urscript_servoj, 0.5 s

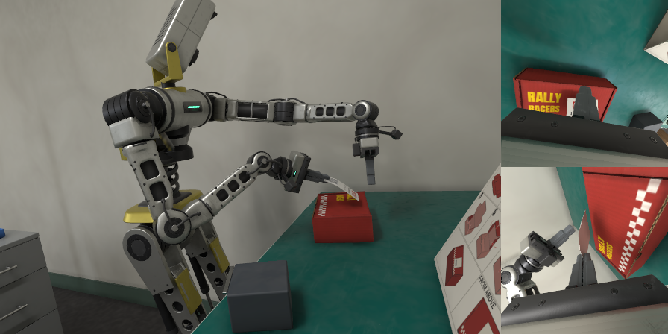R joints 10 3 -42 111 -7 -49 119, 471 65 163, 79 49 -37, -42 -1 -91, 0. L joints 78 12 -80 40 89 -80 28, 602 94 141, 0 -25 -97, 3 -97 25, 0. Torso joints 450. Base. Camera 565 -888 379, -31 94 -16, 95 29 -13
servoj([0.1755, 0.0580, -0.7307, 1.9348, -0.1170, -0.8619, 2.0721]) # right
rq_move(255) # right
servoj([1.3640, 0.2035, -1.3904, 0.7056, 1.5573, -1.3890, 0.4935]) # left
rq_move(255) # left
set_torso([0.450])
set_base([0.000, 0.000, 0.0000])

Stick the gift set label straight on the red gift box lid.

servoj([0.1508, 0.0707, -0.7332, 1.8796, -0.1176, -0.7764, 2.0691]) # right
servoj([1.3065, 0.2950, -1.4063, 0.9789, 1.5121, -1.3466, 0.6723]) # left
set_base([0.000, 0.000, -0.0001])
